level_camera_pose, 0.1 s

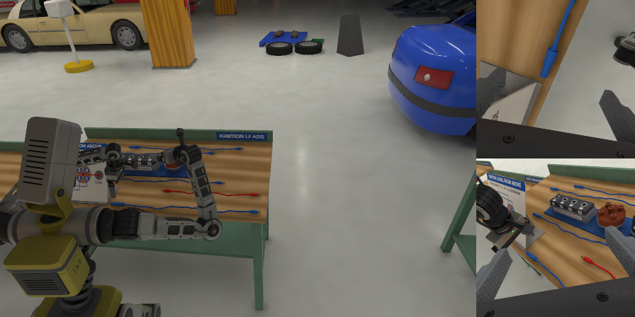R -335 664 1076, -64 36 68, 75 8 66, 110. L -618 876 1134, -20 98 8, -3 8 -100, 110. Base. Camera 1013, -3 55 83, 100 6 0
R416666519436536568575508566110 L345719534480598508497508400110 B500500500

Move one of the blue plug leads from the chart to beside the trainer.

R416671524441548565572494569110 L346719534
